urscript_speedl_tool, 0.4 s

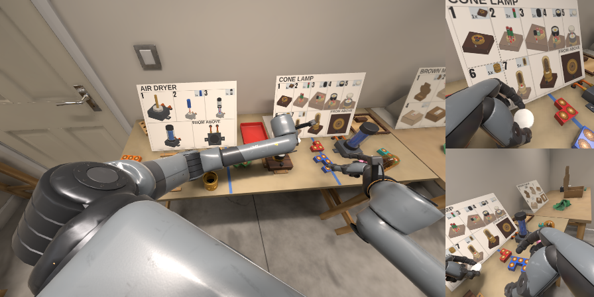R 391 418 269, -27 69 68, 93 0 37, 37, tips 17 9 123, 27 83 125, 6 43 75, -13 40 66. L 337 519 463, 55 82 -12, -8 -9 -99, 21, tips 17 -21 123, 26 -71 125, 6 -44 67, -13 -42 60. Base. Head 28 52. Camera 586, 0 79 62, 100 0 0

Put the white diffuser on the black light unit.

speedl(in_tool([0.000, 0.000, 0.000, 0.00, 0.00, 0.00]), a=5) # right
rq_move(155) # right
set_thumb([0.000, 0.000, 0.000]) # right
set_index([0.000, 0.000, 0.000]) # right
set_middle([0.000, 0.000, 0.000]) # right
set_ring([0.000, 0.000, 0.000]) # right
speedl(in_tool([-0.061, 0.127, -0.131, -0.03, 0.18, 0.04]), a=5) # left
rq_move(242) # left
set_thumb([-0.002, -0.011, -0.002]) # left
set_index([0.000, 0.010, -0.003]) # left
set_middle([0.000, 0.000, -0.002]) # left
set_ring([0.000, 0.000, -0.003]) # left
set_base([0.000, 0.000, 0.000])
set_head([0.00, 0.00])
